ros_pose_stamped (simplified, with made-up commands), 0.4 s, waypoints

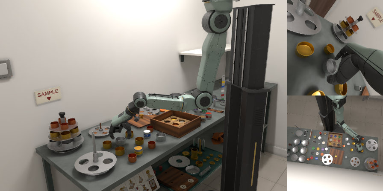R 594 -86 45, -6 -20 -98, 97 -26 0, 47, tips 20 11 149, 20 102 150, 8 52 90, -14 49 80. Camera 683 1171 657, -17 -94 -28, -98 19 -4
pose: {position: {x: 0.5939, y: -0.0863, z: 0.0445}, orientation: {x: 0.790, y: 0.604, z: -0.085, w: 0.064}}
gripper: {position: 0.0471}
thumb: {thumb_x: 0.0195, thumb_y: 0.0111, thumb_z: 0.1488}
index: {index_x: 0.0197, index_y: 0.1022, index_z: 0.1503}
middle: {middle_x: 0.0082, middle_y: 0.0523, middle_z: 0.0896}
ring: {ring_x: -0.0136, ring_y: 0.0486, ring_z: 0.0799}

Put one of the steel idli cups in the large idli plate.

pose: {position: {x: 0.5951, y: -0.0804, z: 0.0305}, orientation: {x: 0.789, y: 0.605, z: -0.084, w: 0.064}}
gripper: {position: 0.0382}
thumb: {thumb_x: 0.0196, thumb_y: 0.0174, thumb_z: 0.1488}
index: {index_x: 0.0197, index_y: 0.0968, index_z: 0.1503}
middle: {middle_x: 0.0082, middle_y: 0.0529, middle_z: 0.0889}
ring: {ring_x: -0.0137, ring_y: 0.0486, ring_z: 0.0793}
